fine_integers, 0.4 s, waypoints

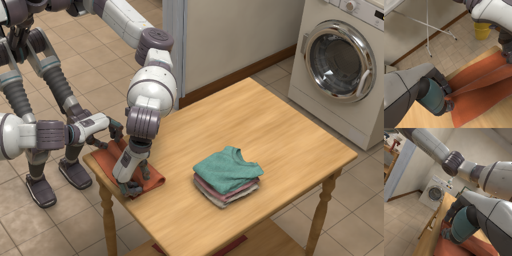R 682 -48 840, -1 44 -90, 0 90 44, 21, tips 22 37 153, 30 78 155, 6 79 155. L 896 -68 841, -1 45 -89, 0 89 45, 21, tips 21 -37 154, 30 -79 154, 6 -79 154. Base. Camera 1869 -675 2073, -58 48 -66, 62 79 3
68153,-4822,84020,84,-30521,-7111,2070,2165,3731,15325,2960,7809,15473,568,7873,15479,89600,-6793,84122,90,-30477,-7194,2083,2139,-3738,15357,2988,-7857,15412,593,-7864,15437,0,0,0

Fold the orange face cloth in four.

68316,-10027,85667,157,-30690,-6570,2077,2115,3693,15353,2952,7790,15470,567,7878,15481,89676,-10980,85692,135,-30711,-6624,2073,2138,-3761,15374,2991,-7845,15413,595,-7838,15427,5,9,0
